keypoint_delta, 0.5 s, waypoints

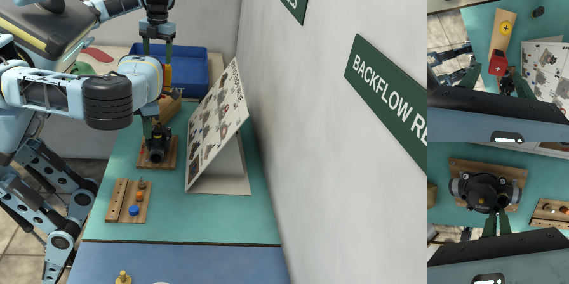R -157 612 976, 0 100 0, 38 0 -92, 8. L -155 453 1211, 0 100 0, 94 0 -34, 69. Base. Camera 703, 4 54 84, 100 -8 0

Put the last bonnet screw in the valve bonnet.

R500504500501501496498501504 L500500500496500501504500498 B500500500
